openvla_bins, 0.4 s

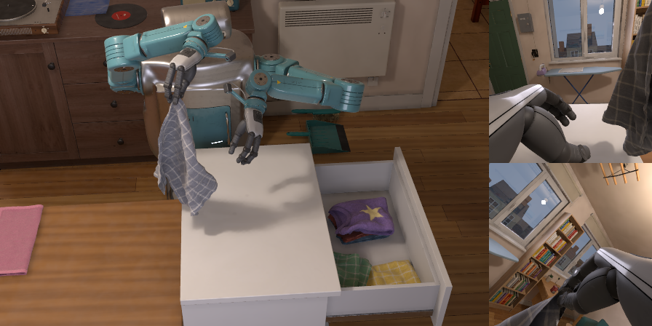R -175 -161 1694, -27 96 8, -38 -3 -93, 0, tips 16 39 125, 21 50 126, 4 47 126. L -22 -24 1899, -49 85 19, -44 -43 79, 44, tips 15 -17 125, 21 -77 125, 4 -77 125. Base. Camera 1600, -2 -76 -65

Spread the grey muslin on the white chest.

142 128 126 132 145 141 0 128 128 128 128 128 128 128 128 128 105 119 133 108 81 122 119 128 128 128 128 128 128 128 128 128 128 128 128
